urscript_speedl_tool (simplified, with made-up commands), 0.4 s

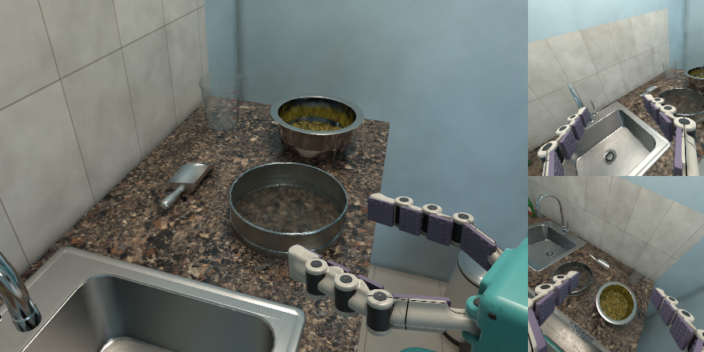R 319 85 922, -86 52 -2, -8 -9 99, 116. L 68 222 241, -70 20 69, 71 8 70, 92. Camera 599, 1 57 82, 100 -1 0

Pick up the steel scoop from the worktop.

right: speedl(in_tool([0.084, 0.026, -0.042, 0.00, 0.00, 0.00]), a=5)
right: rq_move(0)
left: speedl(in_tool([-0.021, 0.095, 0.218, -0.04, -0.34, 0.40]), a=5)
left: rq_move(76)
